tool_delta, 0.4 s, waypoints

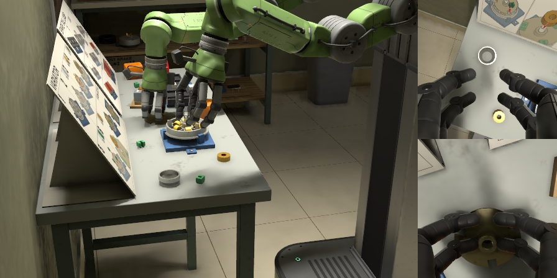R -162 600 1518, -9 100 0, 7 0 100, 14, tips 18 -15 131, 18 15 130, -18 19 132, -18 -19 132. L -42 463 1167, -30 94 -17, -50 0 87, 30, tips 18 23 147, 18 -23 147, -18 -24 147, -18 23 147. Base. Camera 605, 0 40 91, 100 1 0

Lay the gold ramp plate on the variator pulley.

R500500495500500500501t500500501i500500500m500493498r500507499 L500500500500500500501t500500500i500500500m500501500r500500500 B500500500
